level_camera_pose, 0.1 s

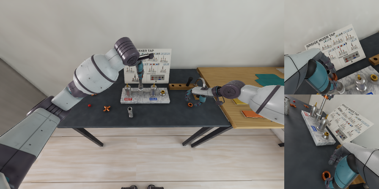R 375 576 419, -2 100 3, -63 -3 77, 46, tips 21 25 153, 34 91 155, 9 91 154. L -11 400 512, 16 99 3, 5 2 -100, 23, tips 21 -33 153, 34 -77 155, 8 -78 154. Base. Head 0 50. Camera 1412, 0 77 64, 100 0 0
R594644355498600503437497577046t500500500i500500500m500500500 L497600378516599503505502400023t500500500i500500500m500500500 B500500500 E500500

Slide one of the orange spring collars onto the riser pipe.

L497605378532595504505502400009t501489497i499506498m500504499
